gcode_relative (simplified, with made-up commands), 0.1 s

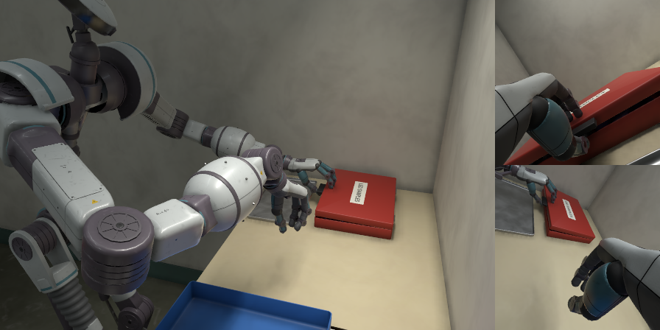R 623 108 181, 1 0 -100, 57 82 0, 20, tips 21 38 153, 30 78 155, 6 78 155. L 646 623 69, 64 1 -76, -76 -1 -64, 39, tips 22 -28 153, 30 -86 154, 6 -89 154. Base. Camera 862 -934 802, -30 87 -38, 94 33 0

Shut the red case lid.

T1 G91 G1 X0.0 Y0.0 Z0.0 A0.0 B0.0 C0.0 S19.8
T2 G91 G1 X-0.1 Y-0.1 Z-1.5 A-0.2 B0.1 C-0.2 S23.9
